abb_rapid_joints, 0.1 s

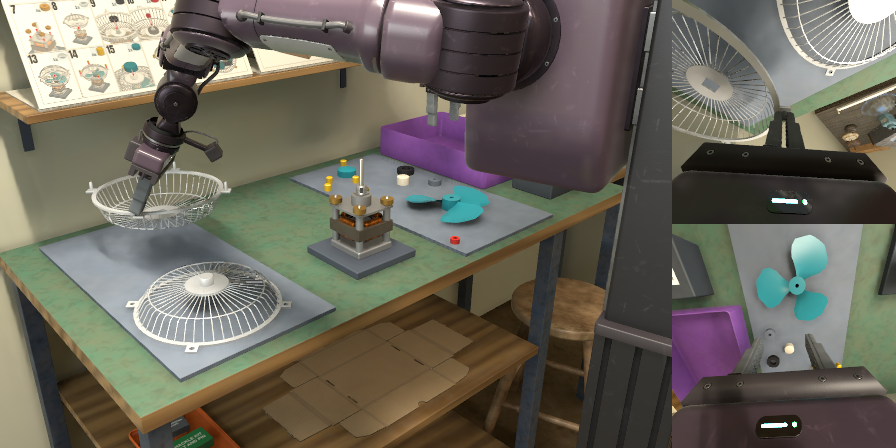R joints 120 75 -126 94 -82 7 122, 443 -458 194, 0 0 -100, 26 97 0, 60. L joints 96 15 -118 58 -65 -6 -11, 689 194 150, 35 24 -91, -55 83 1, 5. Torso joints 778. Base. Camera -218 866 589, 54 -74 -41, -81 -58 -1
T_ROB_R: MoveAbsJ [119.6,74.6,-125.8,94.2,-82.4,6.9,122.4], vmax, fine, tool0;
T_ROB_R: g_MoveTo 60.3;
T_ROB_L: MoveAbsJ [95.7,15.1,-117.8,57.8,-65.2,-6.4,-11.4], vmax, fine, tool0;
T_ROB_L: g_MoveTo 5.0;
Set_torso [777.6];
Set_base [0.0,0.0,0.0];

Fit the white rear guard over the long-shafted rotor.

T_ROB_R: MoveAbsJ [119.5,74.6,-125.8,94.2,-82.3,6.9,122.5], vmax, fine, tool0;
T_ROB_L: MoveAbsJ [101.2,19.5,-115.5,71.1,-66.2,-7.3,-14.0], vmax, fine, tool0;
T_ROB_L: g_MoveTo 0.0;
